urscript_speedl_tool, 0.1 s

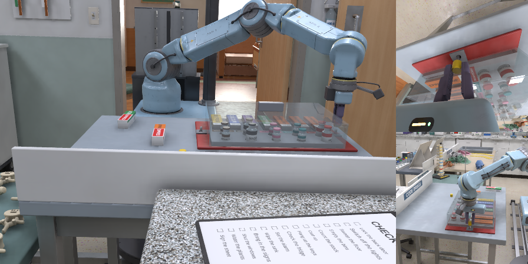R 400 276 1022, 0 100 0, -9 0 -100, 17. Base. Camera 1189, 1 30 95, 100 -3 0

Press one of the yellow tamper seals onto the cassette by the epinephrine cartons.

speedl(in_tool([-0.003, 0.000, 0.015, 0.00, 0.00, 0.00]), a=5)
rq_move(230)
set_base([0.000, 0.000, 0.00])
